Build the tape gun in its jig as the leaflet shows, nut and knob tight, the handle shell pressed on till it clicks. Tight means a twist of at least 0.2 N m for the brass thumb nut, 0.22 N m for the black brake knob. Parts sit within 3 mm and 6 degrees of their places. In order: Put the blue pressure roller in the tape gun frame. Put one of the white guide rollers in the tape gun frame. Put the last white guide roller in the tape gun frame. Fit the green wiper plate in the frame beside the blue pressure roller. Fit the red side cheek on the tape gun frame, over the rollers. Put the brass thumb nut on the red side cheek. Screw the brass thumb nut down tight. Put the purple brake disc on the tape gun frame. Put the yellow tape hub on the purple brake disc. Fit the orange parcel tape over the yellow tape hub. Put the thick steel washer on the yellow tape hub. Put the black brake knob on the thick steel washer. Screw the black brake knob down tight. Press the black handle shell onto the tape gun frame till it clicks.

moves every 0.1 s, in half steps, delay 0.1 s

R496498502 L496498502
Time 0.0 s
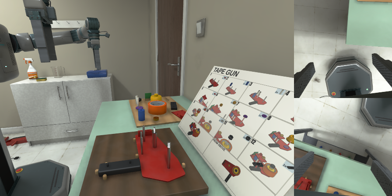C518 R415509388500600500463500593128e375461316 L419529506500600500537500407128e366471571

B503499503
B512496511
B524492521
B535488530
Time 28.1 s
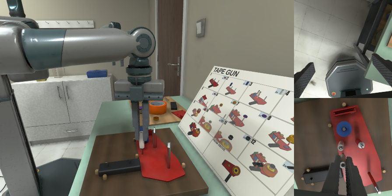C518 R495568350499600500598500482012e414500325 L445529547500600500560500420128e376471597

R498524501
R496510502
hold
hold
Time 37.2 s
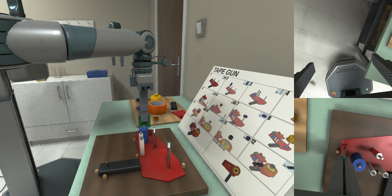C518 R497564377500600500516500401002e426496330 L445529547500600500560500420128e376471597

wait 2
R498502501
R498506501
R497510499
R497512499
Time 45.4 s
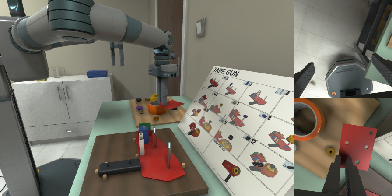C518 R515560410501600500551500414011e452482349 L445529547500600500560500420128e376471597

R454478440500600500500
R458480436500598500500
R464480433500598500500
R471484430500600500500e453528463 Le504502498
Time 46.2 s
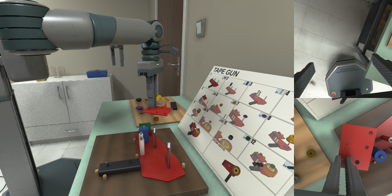C518 R504555388501600501444501417011e435491335 L445529547500600500560500420128e376471597

R494496423498598501500
R497504424500598500500e473516484
R499508429500592500500e476518487
R499512443500570500500
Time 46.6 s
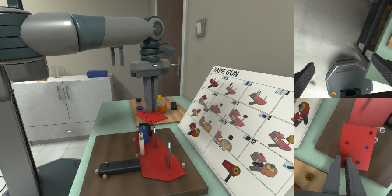C518 R504555376500600501409501460011e430495332 L445529547500600500560500420128e376471597

R497512461498542501500
R497508479497520499500
hold
hold
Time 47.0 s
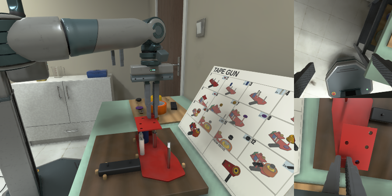C518 R504557369500600500401500483011e428496331 L445529547500600500560500420128e376471597

hold
hold
R500502500
R500508500501500502500
R500514500
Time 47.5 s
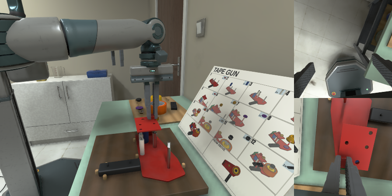C518 R504558369500600500401500484011e428496331 L445529547500600500560500420128e376471597

R498516501
R498520501
R497520499
R497520499
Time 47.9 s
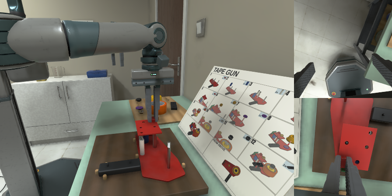C518 R504561369499600500401499484011e428496331 L445529547500600500560500420128e376471597

R498516501
R496510502
hold
hold
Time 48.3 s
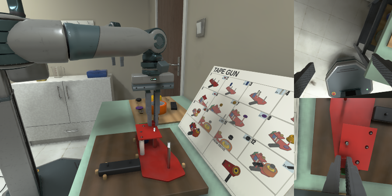C518 R504564369500600500401500484011e428495331 L445529547500600500560500420128e376471597

hold
R497498499500500500510
hold
hold
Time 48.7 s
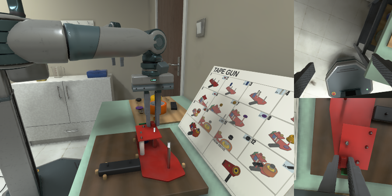C518 R504564369500600500401500484021e428495331 L445529547500600500560500420128e376471597

hold
R496494502
R496476502
R497456504499496498500
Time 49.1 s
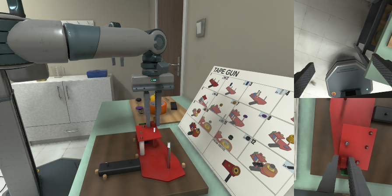C518 R504564369499600500401499484021e428495331 L445529547500600500560500420128e376471597

R500448522501476497500
R503454543500454500500e527490516
R505472571500430500500
R509490589500416500524
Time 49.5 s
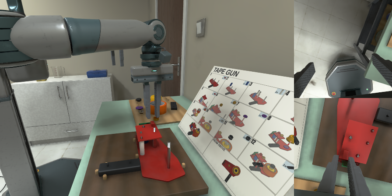C518 R505557375500600500407500464021e431494332 L445528547500600500560500420128e376471597

R510506599500408500500
R508516605500404500500
R508522605500404500500
R507528603502404499500
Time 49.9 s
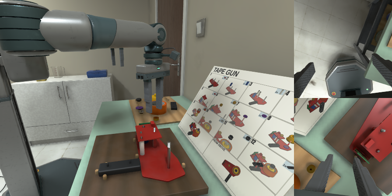C518 R507559391500600500438500422045e440489338 L445529547500600500560500420128e376471597

R509534602502404499500
R508540600502404499500
R508548596502404499500e563474563
R507554588502408499500e559476563
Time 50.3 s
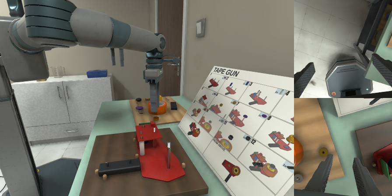C518 R509566407500600500488500401045e450484347 L445529547500600500560500420128e376471597

R506556568502422499500e553488555
R504552549501440497500e539498544
R500536529502462499500e525502528
R498518514e514504515
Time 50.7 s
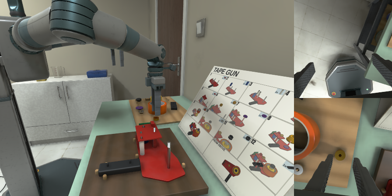C518 R510575417500600500525500403045e457483354 L445529547500600500560500420128e376471597

hold
hold
R497498499499500498500
R497498499
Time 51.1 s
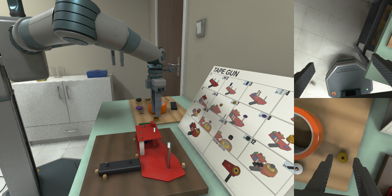C518 R510575418500600500529500404045e457483355 L445529547500600500560500420128e376471597

hold
hold
R496512502
R496528502
R496536502499500503500
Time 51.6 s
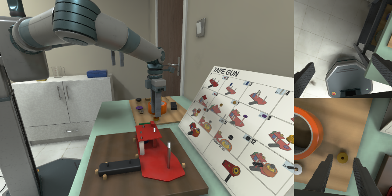C518 R510577418501600500528500404045e457483355 L445529547500600500560500420128e376471597

R498534501
R498522501
hold
hold
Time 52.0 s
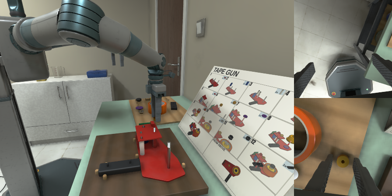C518 R510582418499600500528500404045e459484357 L445529547500600500560500420128e376471597

R497498499501500497477
hold
hold
R496498502500500500500
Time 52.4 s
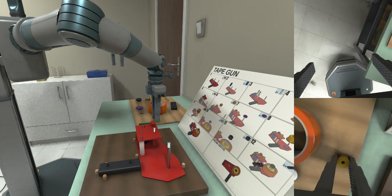C518 R510582418500600500528500404026e458484356 L445529547500600500560500420128e376471597

R496498502500500500495
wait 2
R497474495500484500500
R498450486500466500500
R496424464500442500500
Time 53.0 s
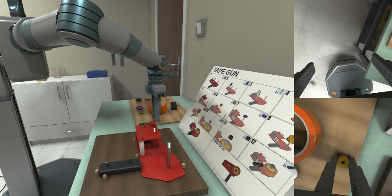C518 R510580417500600500535500407026e458484355 L445529547500600500560500420128e376471597

R493410439500424500500
R491408416500412500500
R488416397498408501500
R488428386498406501500
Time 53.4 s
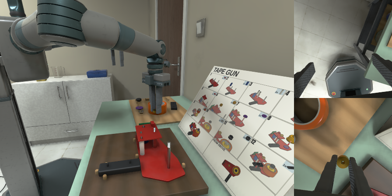C518 R509566405500600500573500432026e449485345 L445529547500600500560500420128e376471597

R487438380498406501500
R487446375498406501500
R485454372498406501500e437532457
R486464369498406501500
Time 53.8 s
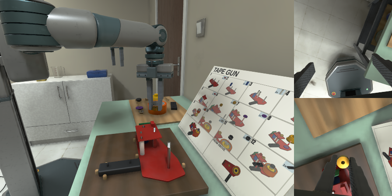C518 R508556385500600500597500478026e437489336 L445529547500600500560500420128e376471597

R486476369500406500500
R488492377500412500500
R488506392498422501500
R490514423498444501500
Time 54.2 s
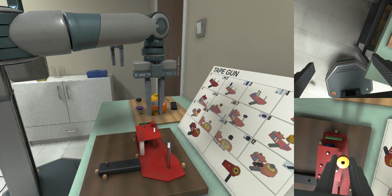C518 R506554365500600501596500527026e428494331 L445529547500600500560500420128e376471597

R494518454498466501500
R496512478
hold
R496500497499498498500
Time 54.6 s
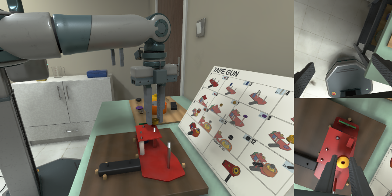C518 R506557359499600500591501541026e426494329 L445529547500600500560500420128e376471597

hold
hold
hold
R498500501
R499504503
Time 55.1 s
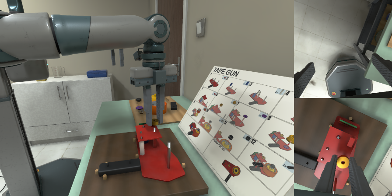C518 R505557359500600500591500541026e425495329 L445529547500600500560500420128e376471597

R497508504
R496510502e504506503
R496512500
R497512499
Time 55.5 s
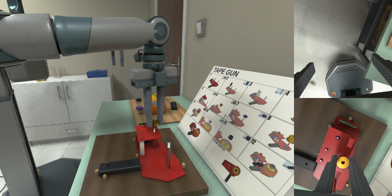C518 R506559359500600500591500541026e425495329 L445529547500600500560500420128e376471597

R497512499
R498512501
R498512501
R496510502
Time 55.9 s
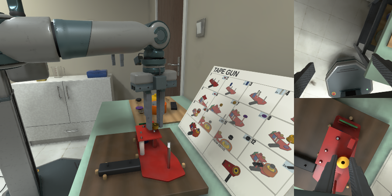C518 R506562359500600500591500541026e425495329 L445529547500600500560500420128e376471597

R496506502
hold
hold
hold
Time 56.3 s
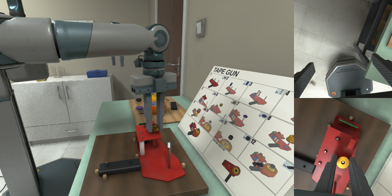C518 R506563359500600500591500541026e425495329 L445529547500600500560500420128e376471597

R496500502502544499500
R496500502502588499500e503500501
R496500502502624499500
R496500502502636499500e504508503
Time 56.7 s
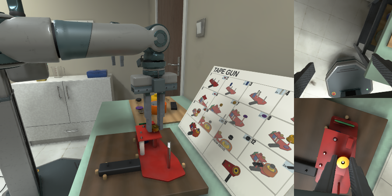C518 R506563359500600500599500515026e425495329 L445529547500600500560500420128e376471597

R496500502500642500500
R496500502500642500500
R496500502500644500500e504506503
R498500501500644500500
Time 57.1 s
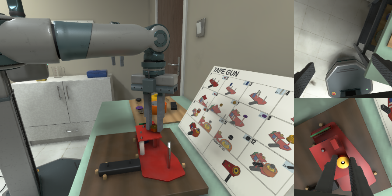C518 R506563359500600500580500441026e425496329 L445529547500600500560500420128e376471597

R498500501500644500500
R498500501500644500500e504504503
R498500501500644500500
R496500502500644500500
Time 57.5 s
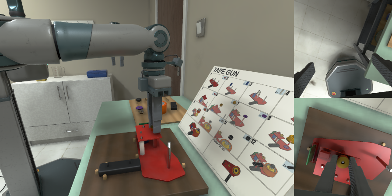C518 R506563359500600500513500401026e425497330 L445529547500600500560500420128e376471597

R496500502500642500500e503500501
R496500502500642500500
R496500502500644500500e504508503
R496500502500644500500
